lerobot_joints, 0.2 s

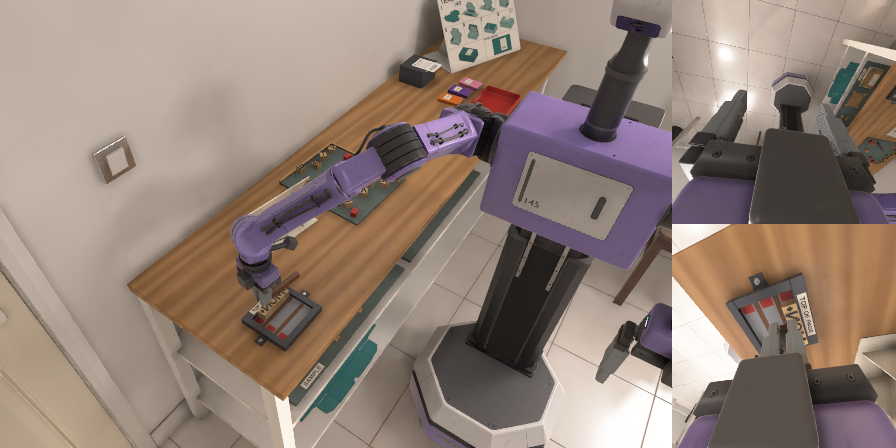R joints 112 5 -40 71 61 -65 -22, 540 -498 99, -2 0 -100, -17 -99 1, 11. L joints 146 8 26 56 19 -117 55, 574 191 469, 0 0 -100, 0 -100 0, 94. Torso joints 780. Base. Camera 1018 36 1033, -58 -40 -71, -57 82 0
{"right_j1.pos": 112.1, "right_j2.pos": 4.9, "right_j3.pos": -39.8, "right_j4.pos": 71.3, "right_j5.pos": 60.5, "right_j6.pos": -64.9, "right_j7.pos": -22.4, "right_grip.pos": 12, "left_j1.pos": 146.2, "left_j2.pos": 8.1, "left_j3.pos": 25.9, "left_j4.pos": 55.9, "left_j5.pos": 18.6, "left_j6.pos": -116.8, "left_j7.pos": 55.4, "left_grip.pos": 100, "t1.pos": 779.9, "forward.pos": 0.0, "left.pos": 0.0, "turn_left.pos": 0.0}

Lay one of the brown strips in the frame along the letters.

{"right_j1.pos": 105.2, "right_j2.pos": 7.0, "right_j3.pos": -37.1, "right_j4.pos": 62.2, "right_j5.pos": 60.3, "right_j6.pos": -64.4, "right_j7.pos": -26.9, "right_grip.pos": 8, "left_j1.pos": 146.5, "left_j2.pos": 8.3, "left_j3.pos": 25.9, "left_j4.pos": 56.5, "left_j5.pos": 18.4, "left_j6.pos": -116.4, "left_j7.pos": 55.3, "left_grip.pos": 100, "t1.pos": 781.2, "forward.pos": 0.0, "left.pos": 0.0, "turn_left.pos": 0.0}
